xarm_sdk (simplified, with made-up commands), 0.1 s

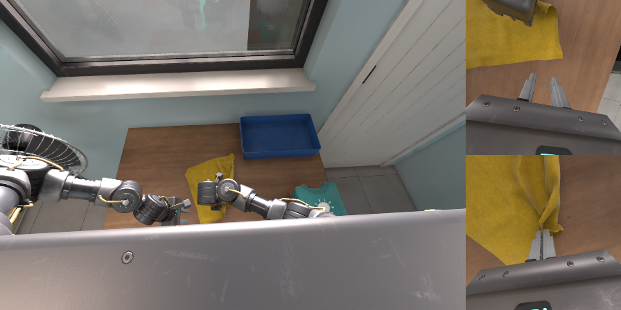R 331 35 28, 11 -17 -98, -8 -98 16, 2. L 271 180 66, 5 -31 -95, -100 0 -5, 29. Base. Camera 115 -3 855, 48 -3 -88, -6 -100 0
right.set_servo_cartesian([331.4, 35.2, 28.0, 170.6, -6.8, -3.6])
right.set_gripper_position(19)
left.set_servo_cartesian([270.7, 180.2, 65.5, -177.1, -18.1, -90.6])
left.set_gripper_position(224)
base.move(0.0, 0.0, 0.0)

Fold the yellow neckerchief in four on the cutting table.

right.set_servo_cartesian([331.5, 35.2, 28.0, 170.6, -6.8, -3.6])
right.set_gripper_position(50)
